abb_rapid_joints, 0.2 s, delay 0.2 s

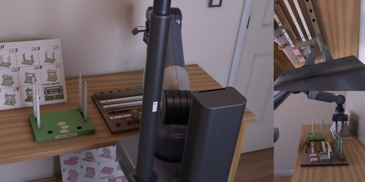R joints 15 63 37 0 80 -106, 675 -169 202, 0 0 -100, 100 0 0, 30. Torso joints 567. Base. Camera -956 584 1021, 80 -34 -49, -35 -93 8
MoveAbsJ [15.4,63.0,36.9,-0.1,80.1,-105.5], vmax, fine, tool0;
g_MoveTo 30.1;
Set_torso [567.4];
Set_base [0.0,0.0,0.0];

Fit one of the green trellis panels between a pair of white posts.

MoveAbsJ [15.4,63.4,36.8,-0.2,79.7,-105.9], vmax, fine, tool0;
Set_base [0.2,-0.1,0.0];
